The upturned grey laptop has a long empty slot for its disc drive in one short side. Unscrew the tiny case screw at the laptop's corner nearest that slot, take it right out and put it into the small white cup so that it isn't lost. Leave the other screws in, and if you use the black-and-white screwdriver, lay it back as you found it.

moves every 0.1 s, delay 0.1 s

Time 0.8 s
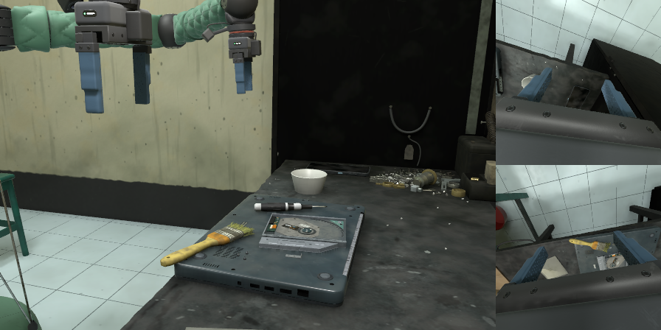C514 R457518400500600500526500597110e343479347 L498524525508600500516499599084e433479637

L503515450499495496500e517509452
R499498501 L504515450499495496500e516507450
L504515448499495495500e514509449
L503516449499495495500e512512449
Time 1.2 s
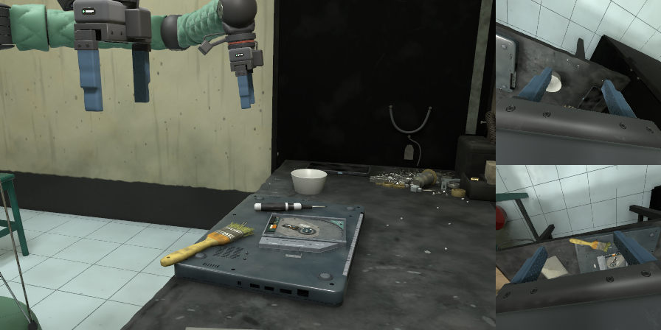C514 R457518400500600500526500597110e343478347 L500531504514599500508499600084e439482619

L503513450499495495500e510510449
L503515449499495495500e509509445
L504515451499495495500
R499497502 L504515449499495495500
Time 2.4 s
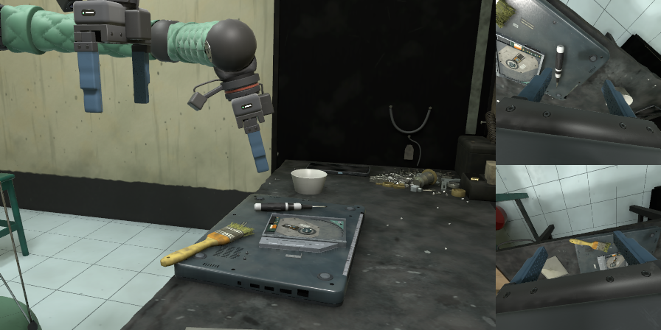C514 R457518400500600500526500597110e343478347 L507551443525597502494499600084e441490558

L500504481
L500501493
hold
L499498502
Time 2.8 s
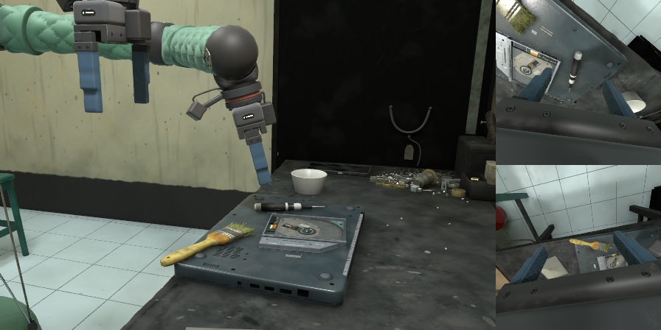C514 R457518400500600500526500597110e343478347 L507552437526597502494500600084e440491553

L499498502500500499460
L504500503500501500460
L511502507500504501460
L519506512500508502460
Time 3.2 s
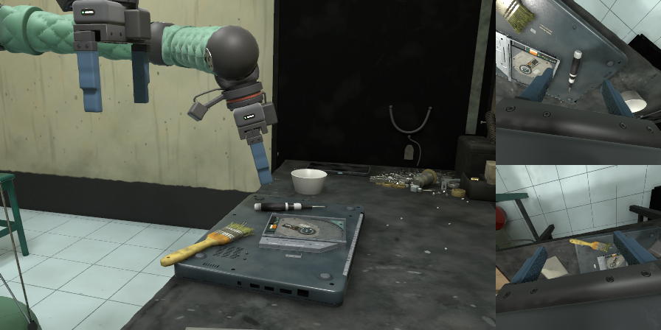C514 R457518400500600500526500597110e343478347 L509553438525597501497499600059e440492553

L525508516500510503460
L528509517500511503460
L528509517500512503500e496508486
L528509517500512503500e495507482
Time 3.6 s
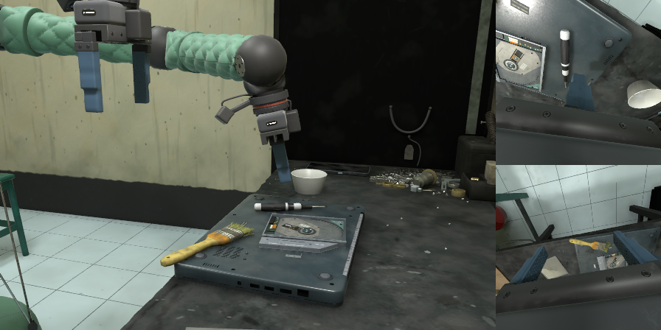C514 R457518400500600500526500597110e343478347 L521558445521598498513499599000e440494553

L528508517500512503500
L526509516500511502500
L523511515501510502500
L515512511501507502500
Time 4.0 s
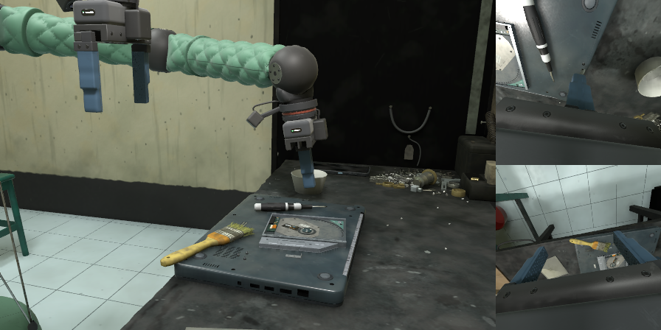C514 R457518400500600500526500597110e343478347 L532562452516599495529500596000e439496550

L505512505
L500511503
L498509501
L498506501
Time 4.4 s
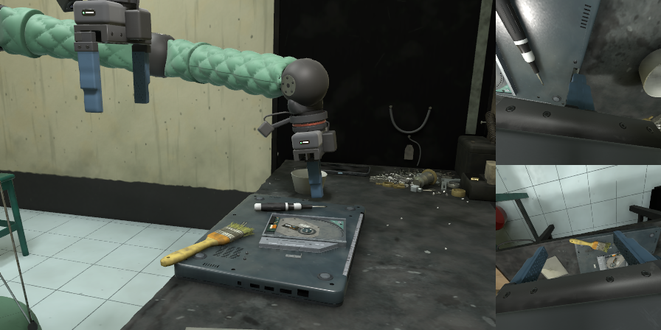C514 R457518400500600500526500597110e343478347 L534568453515599496531500595000e438499548

hold
hold
hold
L495498502
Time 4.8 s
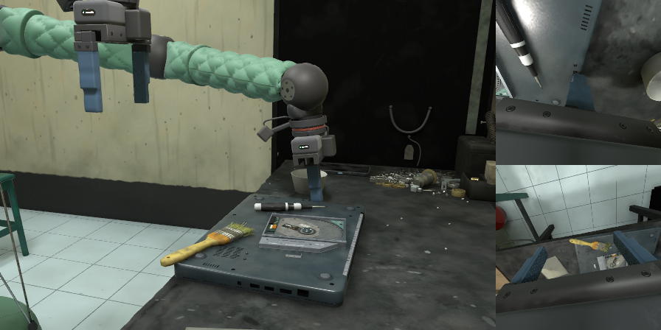C514 R457518400500600500526500597110e343478347 L534569453515599496531500595000e438499547

L492498503
L489498504499499500500
L487498506500497500500
L484499507500496500500e501503503
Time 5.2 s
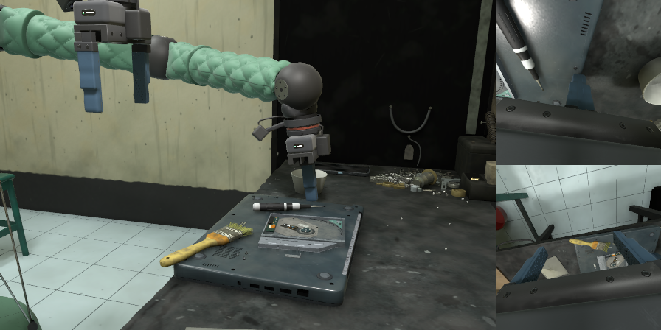C514 R457518400500600500526500597110e343478347 L530568454515599496529500596000e439500553

L484500507500495500500
L486499507500495500500
L488498505500496501500
L493493504
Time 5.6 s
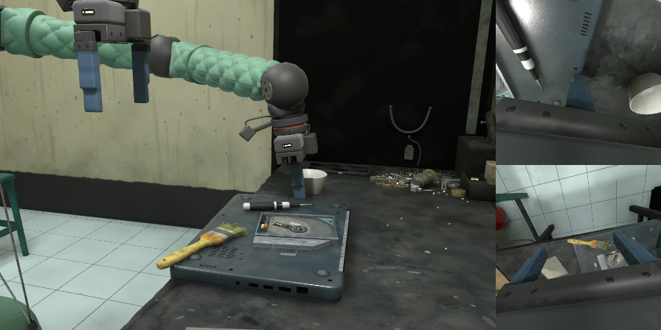C514 R457518400500600500526500597110e343478347 L525568456516599497523500597000e441499560

L497487503
L498478501
L496474498500499500540
L488477490500494498540
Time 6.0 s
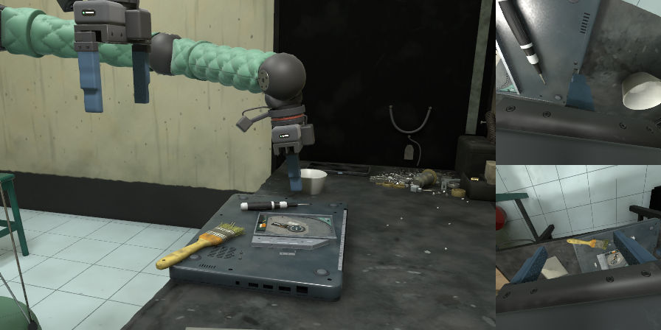C514 R457518400500600500526500597110e343478347 L524561455516599497522500598000e441496561

L478484483500489497540e497496483
L472488478499486496538e497496482
L471488476499485496500
L470488475500485496500
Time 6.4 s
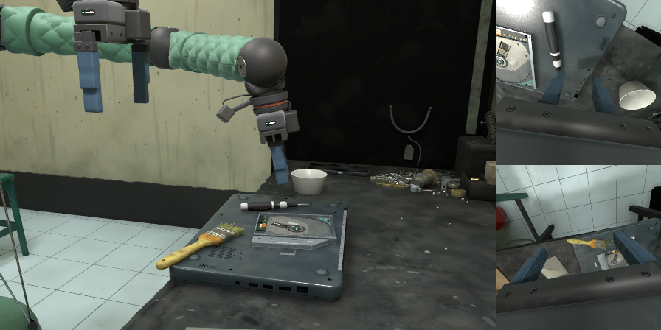C514 R457518400500600500526500597110e343478347 L514556447521598500504500600044e441493559

L470489476500485496500
L475490481500488497500
L479492485500491498500
L489495493500494498500
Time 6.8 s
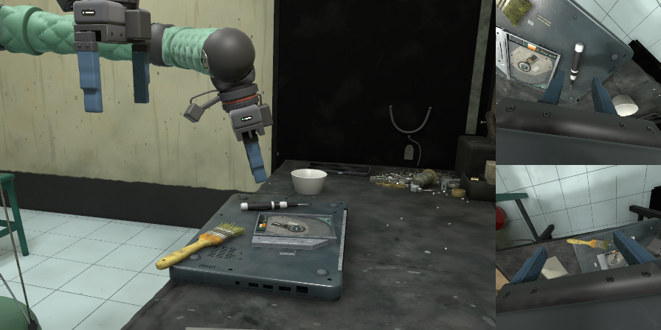C514 R457518400500600500526500597110e343478347 L504553437525597504486499599044e440492552

hold
L499498501499500500500
hold
L500499501500500500493
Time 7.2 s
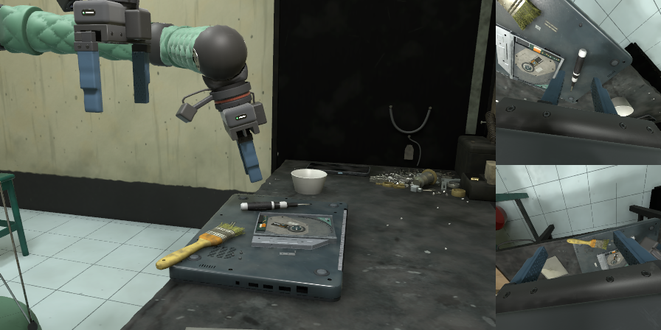C514 R457518400500600500526500597110e343478347 L503552437526596504484500599044e440492552

L506505502
L514512503500501500500e495508484
L521519504
L523521504
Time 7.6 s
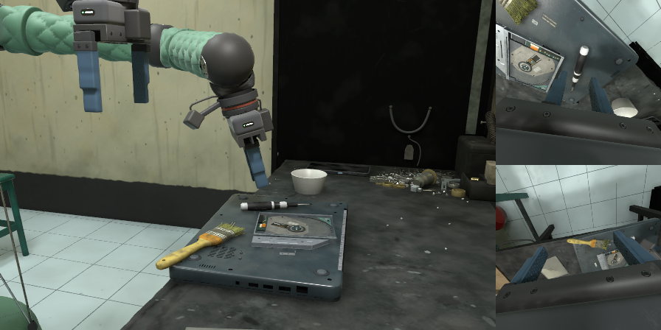C514 R457518400500600500526500597110e343478347 L508557437526597504484500599037e439493550

L515523504500501500500
L506519503
L500514502
L500508501
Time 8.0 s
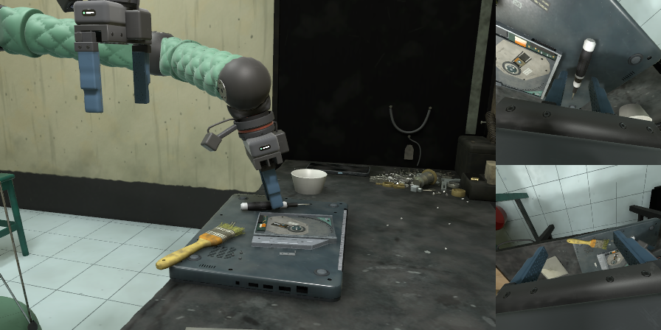C514 R457518400500600500526500597110e343478347 L513566438526597504485499599037e438498548

hold
hold
hold
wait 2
L498497502
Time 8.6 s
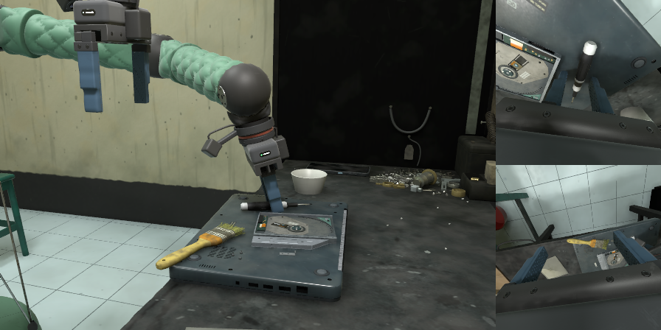C514 R457518400500600500526500597110e343478347 L513567438526597504485500599037e438499547

L498496502
hold
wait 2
L499497501500500500463
L499495501
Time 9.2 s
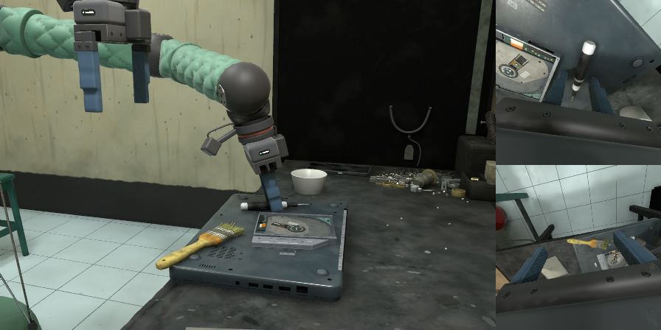C514 R457518400500600500526500597110e343478347 L513567438526597504485500599037e438499548

hold
hold
hold
hold
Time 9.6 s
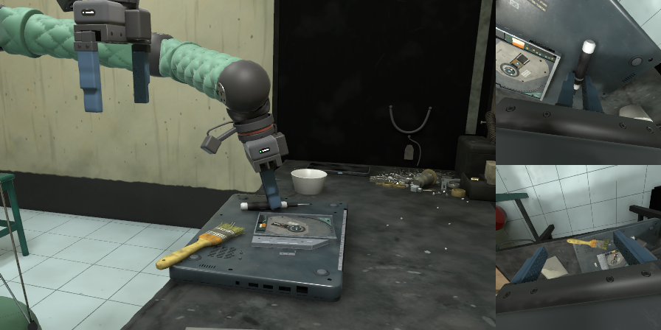C514 R457518400500600500526500597110e343478347 L513566438526597504485499599015e438498548

hold
L499491502
L499484502e498494490
L499479502501504499500
L498478502503509497500
L498481502505515495500
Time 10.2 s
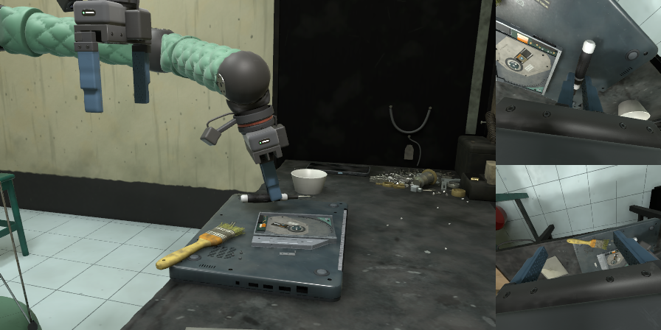C514 R457518400500600500526500597110e343478347 L512560439527596504489499599015e439493549

L498484502507520494500
L498488502508523494500
L498487502508523493500
L498486502509523493500e500490498
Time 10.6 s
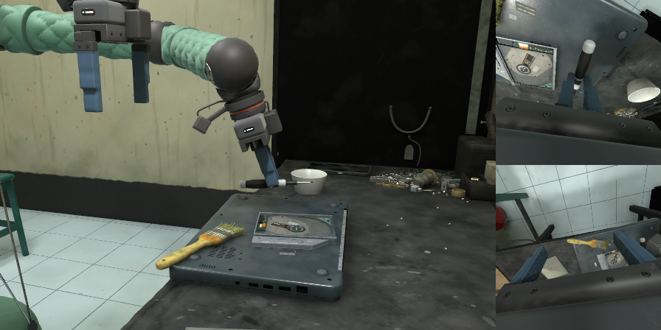C514 R457518400500600500526500597110e343478347 L512555439537593505518488598015e440489553

L497487503510523493500e500489498
L497487503511523493500e500491496
L497487502511522493500e499490498
L497488502512521493500
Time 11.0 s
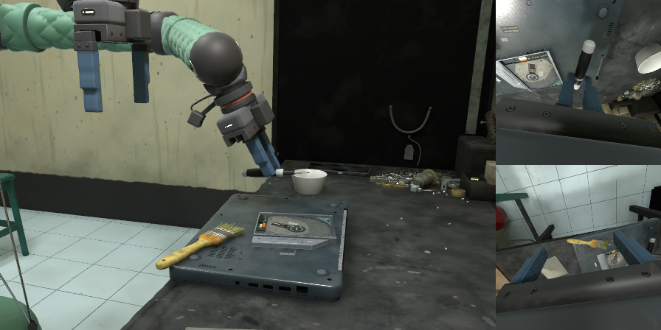C514 R457518400500600500526500597110e343478347 L511550439547588504547471584015e441482556

R500498501500499500460 L498488502512521493500
R504497502500494500460 L498489502512521493500
R509495504500487500460 L498488502513521493500
R514493505500481500500 L497489503515520493500
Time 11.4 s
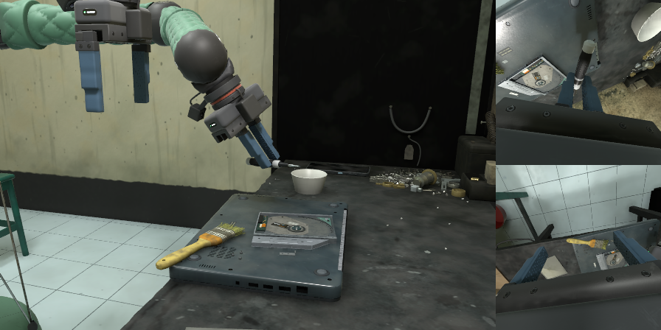C514 R458518400500600500520500598099e345478348 L511546440557582503565452559015e442476558

R517493506500477500460 L497490503515520493500e498487491
R518493506500475500464 L498490502515519493500
R518492506500474499500e521499513 L497490502516519493500
R518491506500474499500e522497514 L497491503517519492500
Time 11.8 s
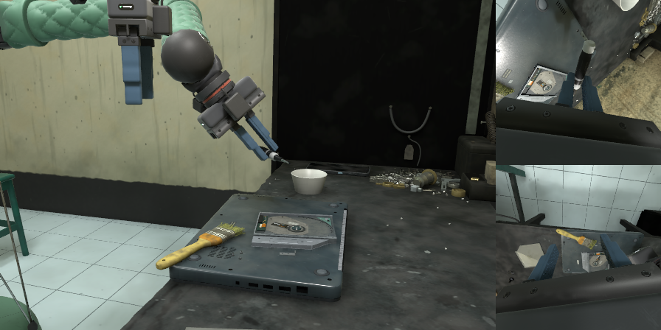C514 R465515402499600500486499599055e351477352 L510542440566575503572436526015e441467558

R518492506499475499500e521498514 L497491503516518492500
R518493506499475500500 L497492502517517493500
R519492506500475500500 L497491502518516493500
R518493506500474500500 L497493502519516492500
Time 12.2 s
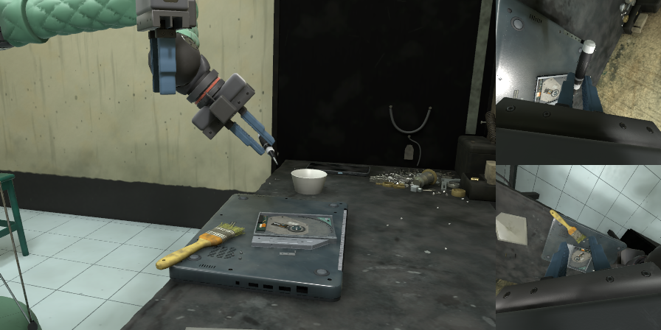C514 R473513404500600500451500587034e358475357 L509539441574567503567426490015e440460557

R518492506500474499500 L497493502519516492500
R518492506500475499500 L496493502519515493500e495490487
R518492506500475500500 L497494503519515493500e495490486
R518493507499475500500 L497494502520514492500e494491483
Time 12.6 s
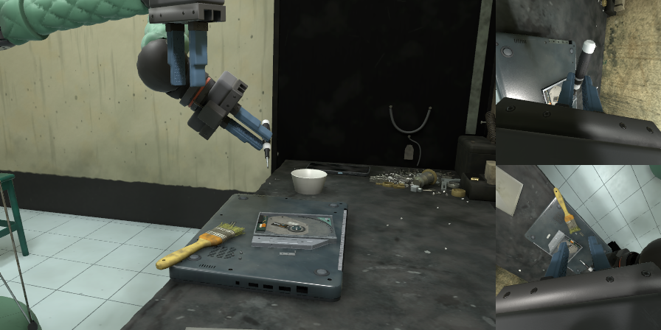C514 R481510406500600501422499563034e365474362 L508537441582558502553428455015e438453554

R518493506499475499500 L497495503520513492500e494492483
R518492506500474499500 L496495502521513492500e493491483
R518491506500474500500 L496495503521512492500e497501488
R518492507500474500500 L497495502522511492500e500510492
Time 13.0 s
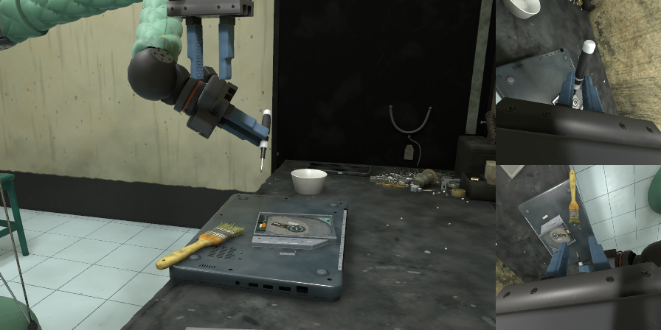C514 R489508409500600501405500530034e372472368 L507536442588548502533442426015e436447550

R518494509500476499500 L497497503522511492500e502515494
R516499520500483499500 L496497502522510492500e502516495
R513503531499492500500 L496496502522509492500e502516494
R512506539499497500500 L497496502522509492500e501513493
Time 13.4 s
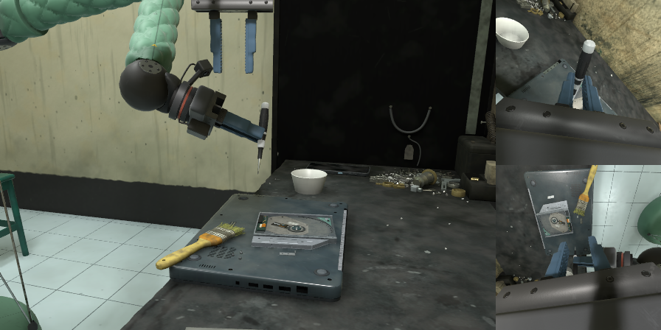C514 R497507415500600501400500501034e379471376 L506535442593538502515467407015e436449550

R512508542 L497497502522509492500e501513494
R512510545 L496497502520507493500e502516495
R511509544 L497497502515505494500e501512495
R509507538 L498498501508503497500
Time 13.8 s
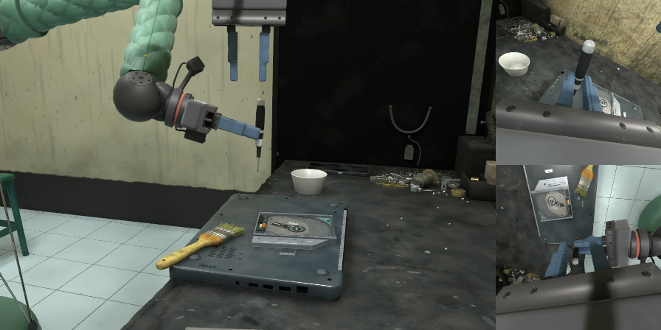C514 R502512432500600500400500500034e386473385 L505534443596528501502495400015e437451549

R507505530
R504502516e512504517
R501500506
R499498501
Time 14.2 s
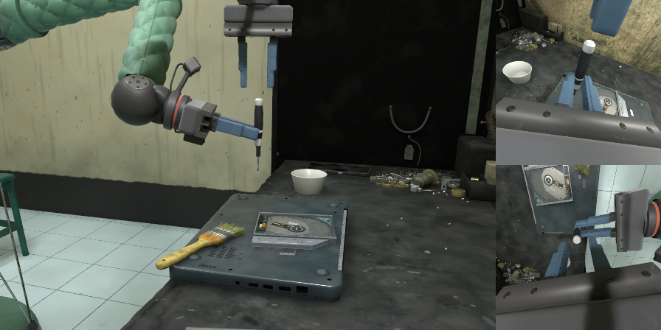C514 R504514442500600500400500500034e389473390 L504534442596527500500500400015e436451549

hold
hold
hold
R499497502
R498497502 L499498501
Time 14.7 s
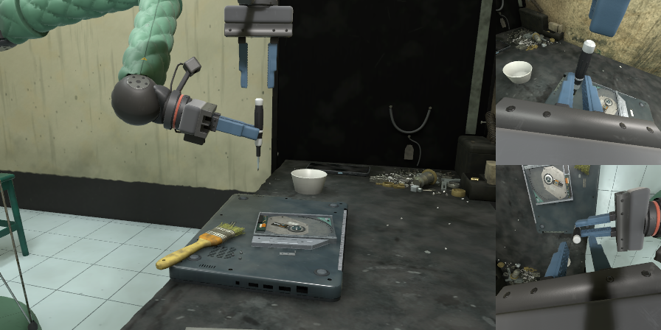C514 R504514442500600500400500500034e389473390 L505534443596527500500500400015e436451549

hold
hold
hold
R500503501
R501509501
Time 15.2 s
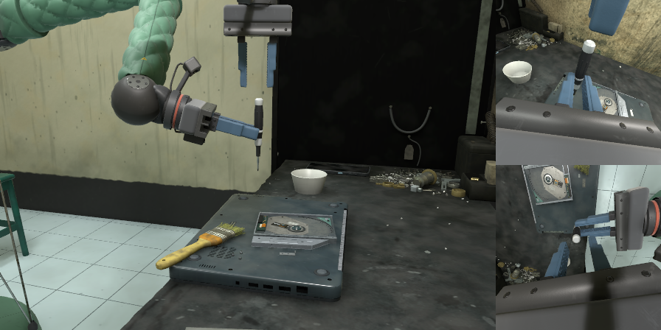C514 R504514442500600500400500500034e389474390 L504534443596527500500500400015e436451549

R501514501
R501516501
R500516501
R499514501
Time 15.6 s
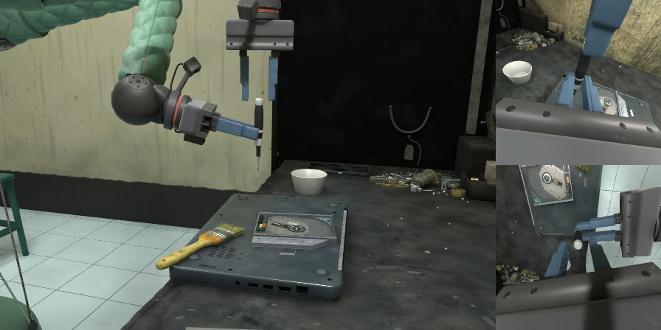C514 R505521442500600500400500500034e390478390 L505534443596527500500500400015e436451549

R499511501
R499509501
hold
hold
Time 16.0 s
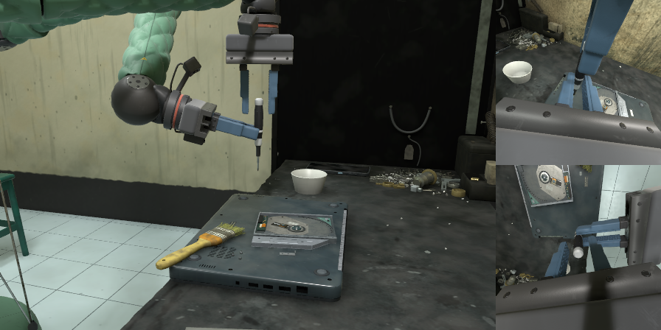C514 R505526442500600500400500500034e389480389 L505534443596527500500500400015e436451549

hold
R499498502500500500466
hold
hold
hold
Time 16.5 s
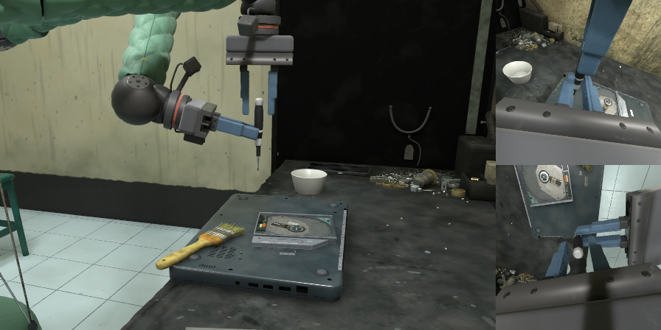C514 R505525442500600500400500500015e390480389 L505534443596527500500500400015e436451549

hold
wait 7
L499498501500500499526
hold
hold
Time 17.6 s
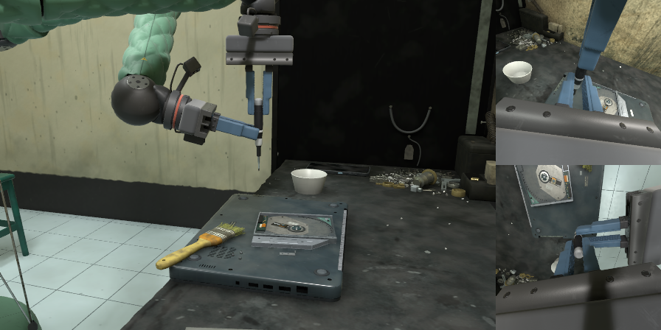C514 R505526442500600500400500500014e389480389 L504534443597526500500500400027e436451549

hold
hold
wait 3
L494497501
L485495502
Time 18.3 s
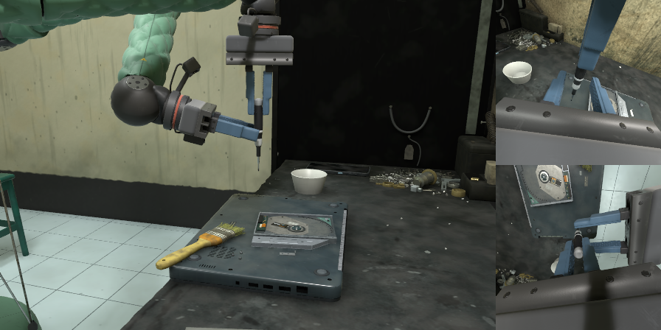C514 R505526442500600500400500500014e390480389 L504534443597526500500500400041e436451549

R499498501 L476492502
L469491504
R505500502500500499500e509501512 L474496510500501502476
R517503504500500498500 L489506520500502506500
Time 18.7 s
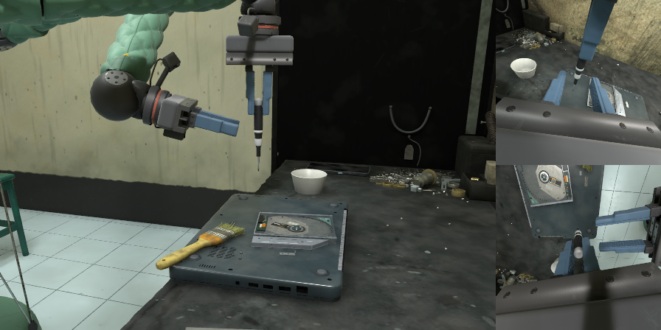C514 R506526442500600500400500500014e390479390 L493532444596527500500500400041e436447551

R530506507499500498500 L503515529501503510500e508504528
R540510509499500497500 L509520534501503511500
R546511510499500496500 L509520535501504511500
R547511509499500495500 L508520535501504511500
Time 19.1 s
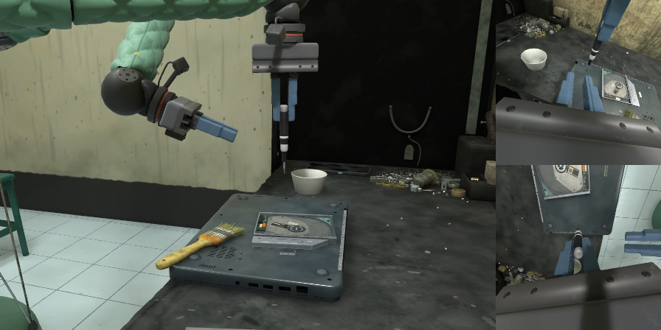C514 R521530445503600500400503500014e399480405 L495540457591541496495501400017e439447565

R543510508499500495500 L508519534501504510500
R536510506500500496500 L508519534500503510500
R525511503499500497500 L507518530500503510500e507523538
R514512501 L506514526501503508500e507528535
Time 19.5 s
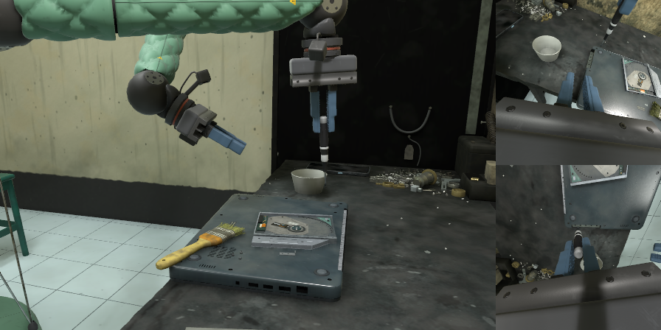C514 R538536448508600500400508500014e407482426 L499549472583555491489500401017e441451582

R506511498 L504510518501502505500e504520522
R502508498 L501503507500501502500
R499505498 L499499500
R497501499
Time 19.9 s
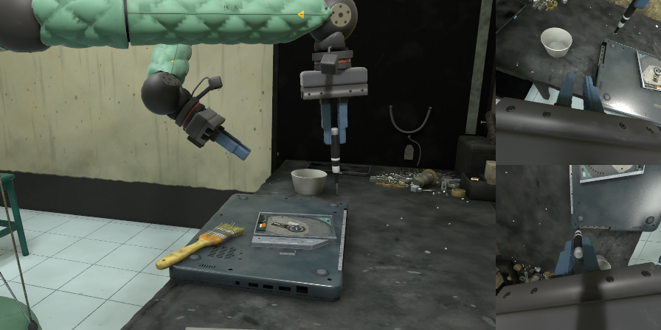C514 R540540448508600499400508500014e408484432 L500551475581557490488500401017e441454589

hold
L499498500
R497498501
hold
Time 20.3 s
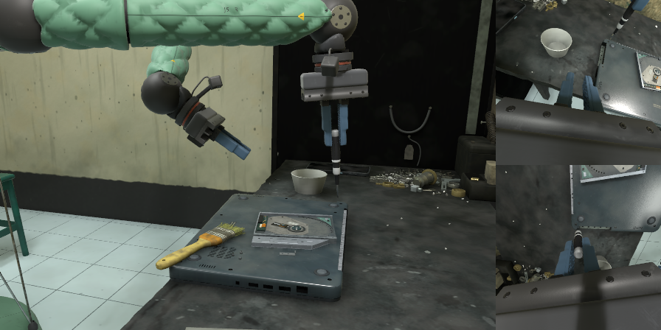C514 R541540448508600499400508500014e409484432 L500551475581557490488500401017e441454589

L499499500
hold
hold
L499499499
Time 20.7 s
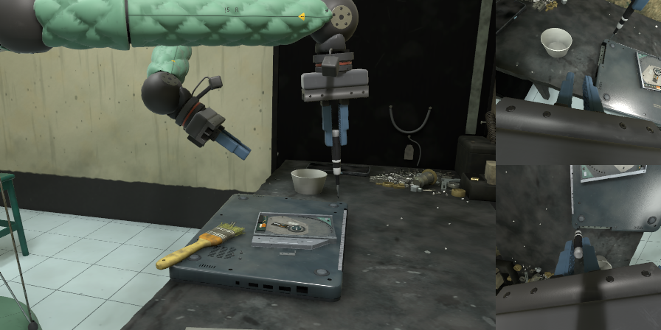C514 R541540448508600499400508500014e409484432 L500551475581557490488500401017e441454589

hold
R496498500 L499499499
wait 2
R498499499
R499500498501504500500
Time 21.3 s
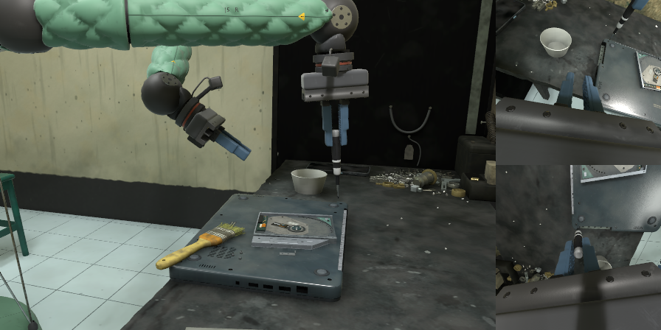C514 R541540447508600499400508500014e409484434 L500551475581557490488500401017e441455589

R498500499502522500500
R495499500503542500500
R494499500504553499500e506502524
R494498500505556499500e505501524
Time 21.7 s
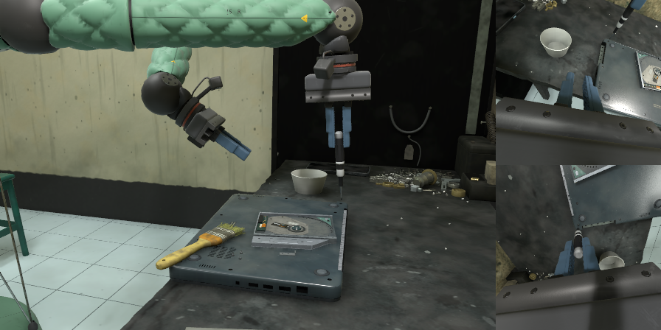C514 R542541447508600499409507540014e410484436 L500551475581557490488500401017e441454588

R494496499505555499500e506501524
R494498501505556499500e507503526
R495498500504555499500e506505527
R494499501505555500500e505504528
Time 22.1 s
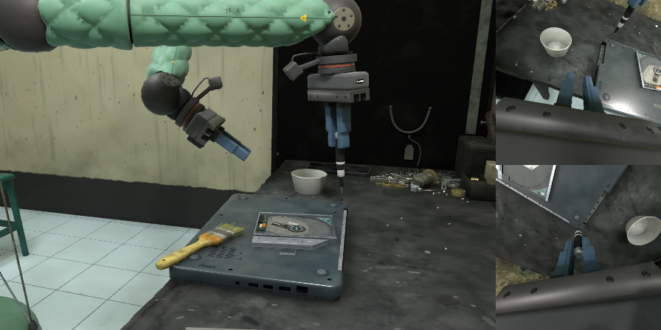C514 R542541447509600499466503594014e409483436 L500551475581557490488500401017e442454588

R494499500505556500500e505504528
R495495499505556499500e507501526
R494496500504555499500
R494498500504555499500
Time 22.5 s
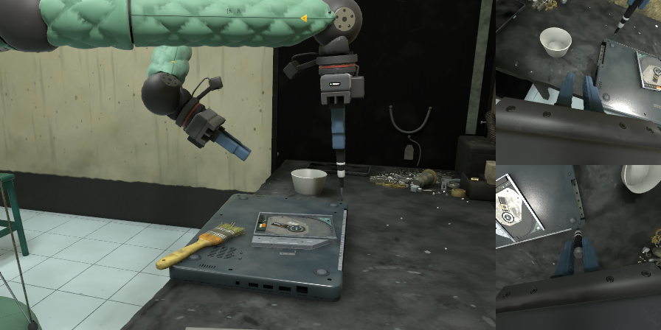C514 R542540447508600499544497590014e409483436 L500551475581557490488500401017e441454588

R494500501505556499500
R495498501505556499500
R495498500505556500500
R495498501505555500500
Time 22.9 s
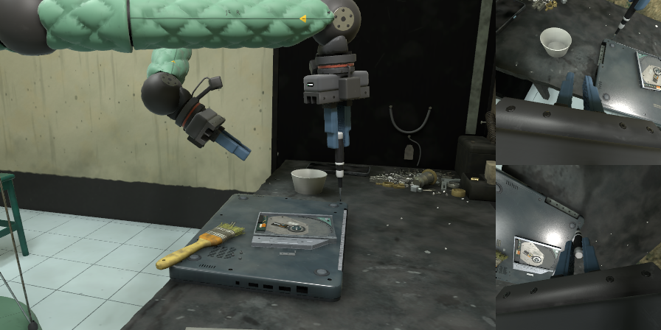C514 R542541447508600499595492530014e410485437 L500551475581557490488500401017e441454588

R494498500504556499500e506499524
R493498499504556499500
R494495499504555499500
R494497501505555499500
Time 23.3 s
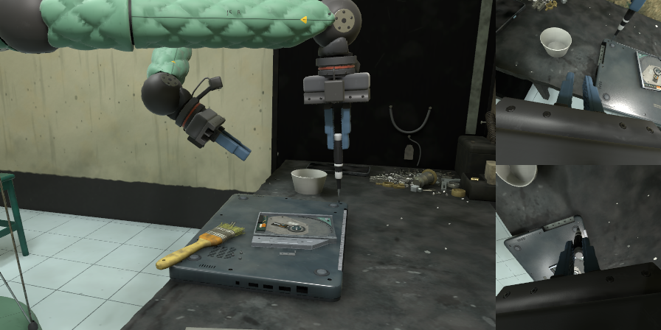C514 R542541447508600499587493451014e410484436 L500551475581557490488500401017e441454589

R494499501504551499500
R495499499503533499500
R495498500501513500500
hold
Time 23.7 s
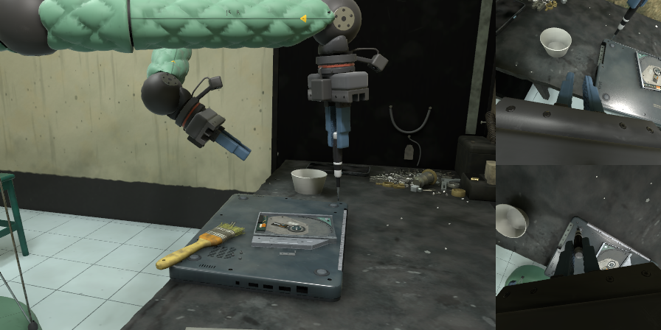C514 R542541447508600499545496411014e410485437 L500551475581557490488500401017e441454589

hold
R493502499
R492506498
hold
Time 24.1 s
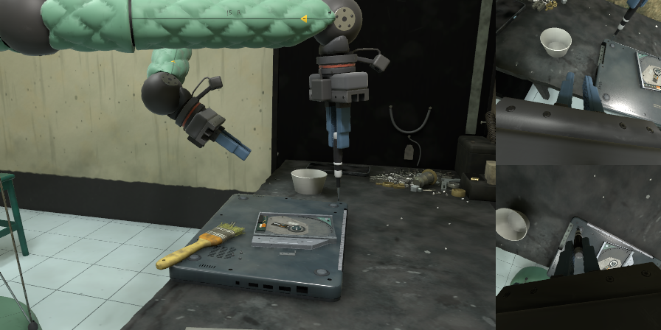C514 R541542447508600499545495411014e409486435 L500551475581557490488500401017e441454589

R494500499
hold
R495500500
hold
